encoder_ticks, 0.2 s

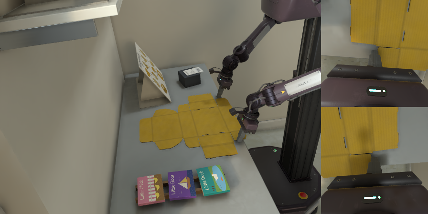R joints -27 17 -22 92 7 -45 23, 301 -186 22, 31 -1 -95, 0 -100 1, 0. L joints -16 36 -41 92 0 -44 52, 301 205 21, 31 0 -95, 0 -100 0, 0. Torso joints 918. Base. Camera 617 1132 850, 2 -84 -54, -99 6 -13
1743,2241,1795,3096,2124,1536,2305,0,1862,2458,1586,3099,2047,1543,2642,0,918,0,0,2048

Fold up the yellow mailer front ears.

1741,2240,1796,3097,2120,1537,2306,0,1861,2457,1587,3100,2044,1545,2643,0,918,0,0,2048
